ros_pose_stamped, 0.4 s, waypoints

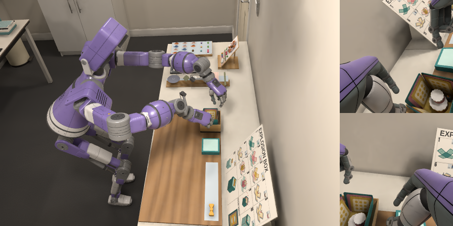R 645 -189 139, 17 38 -91, 94 -34 3, 13, tips 15 27 125, 15 66 125, 6 44 74, -10 40 66. L 714 -56 133, 4 -7 -100, -75 66 -7, 12, tips 15 -27 124, 15 -66 126, 6 -44 74, -10 -40 67. Base. Camera 597 -1232 1269, -8 70 -71, 100 2 -10
right_pose: {position: {x: 0.6453, y: -0.1885, z: 0.1387}, orientation: {x: -0.798, y: -0.563, z: -0.184, w: 0.108}}
right_gripper: {position: 0.0130}
right_thumb: {thumb_x: 0.0148, thumb_y: 0.0271, thumb_z: 0.1246}
right_index: {index_x: 0.0154, index_y: 0.0665, index_z: 0.1254}
right_middle: {middle_x: 0.0064, middle_y: 0.0438, middle_z: 0.0740}
right_ring: {ring_x: -0.0099, ring_y: 0.0402, ring_z: 0.0662}
left_pose: {position: {x: 0.7137, y: -0.0558, z: 0.1326}, orientation: {x: -0.412, y: 0.910, z: -0.039, w: 0.004}}
left_gripper: {position: 0.0124}
left_thumb: {thumb_x: 0.0150, thumb_y: -0.0272, thumb_z: 0.1243}
left_index: {index_x: 0.0150, index_y: -0.0658, index_z: 0.1256}
left_middle: {middle_x: 0.0061, middle_y: -0.0435, middle_z: 0.0743}
left_ring: {ring_x: -0.0096, ring_y: -0.0400, ring_z: 0.0666}
base: {forward: 0.0000, left: 0.0000, turn_left: 0.000}

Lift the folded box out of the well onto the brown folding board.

right_pose: {position: {x: 0.6326, y: -0.1533, z: 0.1316}, orientation: {x: -0.847, y: -0.443, z: -0.263, w: 0.130}}
right_thumb: {thumb_x: 0.0150, thumb_y: 0.0269, thumb_z: 0.1240}
right_index: {index_x: 0.0148, index_y: 0.0667, index_z: 0.1249}
right_middle: {middle_x: 0.0063, middle_y: 0.0437, middle_z: 0.0740}
right_ring: {ring_x: -0.0099, ring_y: 0.0402, ring_z: 0.0663}
left_pose: {position: {x: 0.7180, y: -0.0516, z: 0.1325}, orientation: {x: -0.415, y: 0.908, z: -0.049, w: 0.013}}
left_gripper: {position: 0.0125}
left_thumb: {thumb_x: 0.0151, thumb_y: -0.0270, thumb_z: 0.1243}
left_index: {index_x: 0.0155, index_y: -0.0661, index_z: 0.1257}
left_middle: {middle_x: 0.0058, middle_y: -0.0438, middle_z: 0.0746}
left_ring: {ring_x: -0.0096, ring_y: -0.0399, ring_z: 0.0666}
